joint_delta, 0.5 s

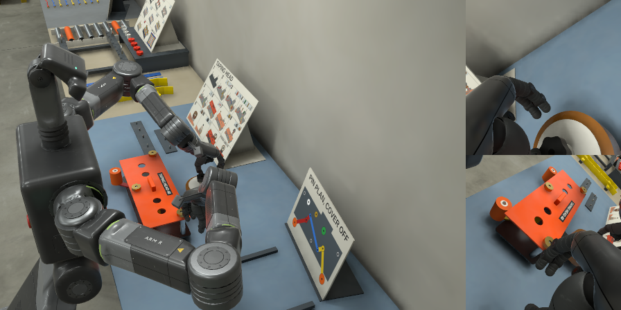R joints 100 56 -99 128 114 -54 -36, 296 -99 183, 0 0 -100, -16 99 0, 44, tips 15 17 124, 24 76 125, 6 76 125, -10 40 66, -22 39 59. L joints 95 47 -105 125 47 -81 96, 436 174 120, 0 1 -100, -98 -19 0, 36, tips -8 -28 119, 24 -80 125, 7 -79 125, -10 -41 66, -21 -39 59. Torso joints 338. Base. Camera 9 -1031 1063, 32 76 -56, 92 -39 1

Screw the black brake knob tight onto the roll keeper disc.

R500500500500500500500501t500500500i500500500m500499500r500500500l501500500 L498517500552492477533512t540513504i500501500m500501500r500500500l501500499 B500499498
